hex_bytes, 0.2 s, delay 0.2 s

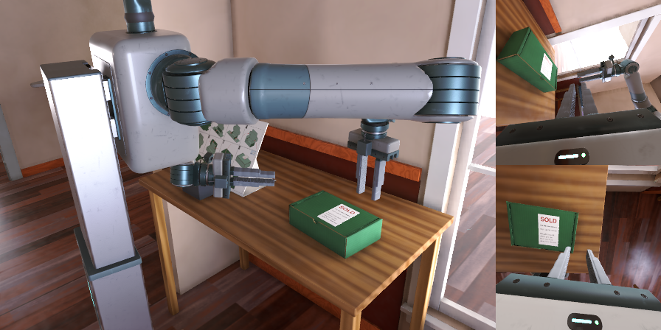R 310 518 954, 0 100 0, 58 0 -81, 40. L 45 498 1017, 99 8 -7, 7 -99 -10, 15. Base. Camera 729, -2 41 91, 100 4 0

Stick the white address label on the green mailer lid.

done
